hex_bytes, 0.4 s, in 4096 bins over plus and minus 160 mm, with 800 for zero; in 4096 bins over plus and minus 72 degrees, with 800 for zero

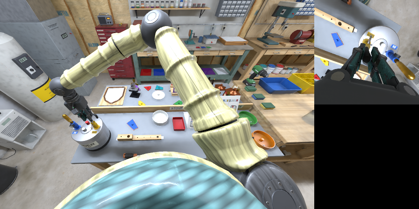R -434 533 382, 0 100 0, -98 0 -18, 19. Base. Head -20 48. Camera 861, 0 74 67, 100 0 0

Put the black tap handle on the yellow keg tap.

8017FC82C800800800DC8800800800800800
